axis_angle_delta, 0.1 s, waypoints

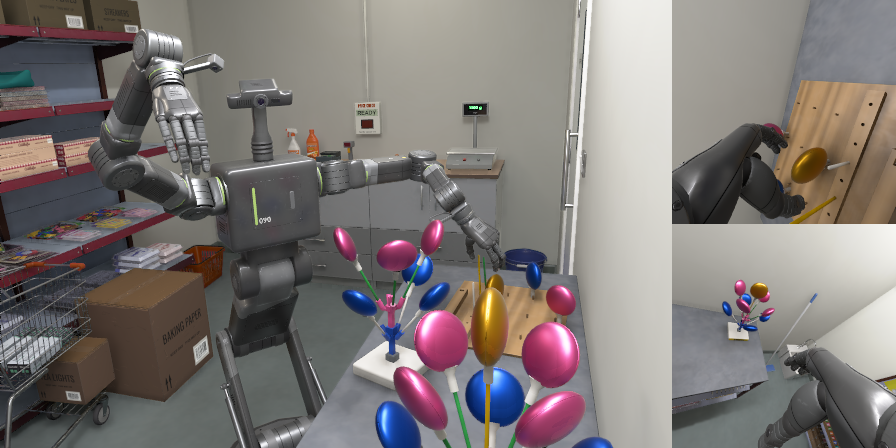R 518 -321 1409, -1 0 -100, 100 0 -1, 96, tips 15 -12 123, 21 106 124, 4 106 125, -13 107 122, -28 104 102. L 376 518 990, -21 37 -91, -97 -20 14, 71, tips 15 -4 124, 24 -90 126, 6 -89 125, -10 -40 66, -21 -39 60. Base. Camera 1467 -534 1547, -85 44 -28, 47 88 -6

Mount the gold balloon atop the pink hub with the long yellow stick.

right position: 0.0 0.0 0.0; rotation: -0.47 -0.88 -0.09 0.2
left position: 0.9 2.6 -2.1; rotation: -0.10 -0.61 0.79 12.8; gripper: 7.1; thumb: 0.0 -0.1 0.0; index: -0.1 0.1 0.0; middle: 0.0 -0.1 0.0; ring: 0.0 0.0 -0.2; little: 0.0 0.0 -0.2
base: 0.0 0.0 0.0
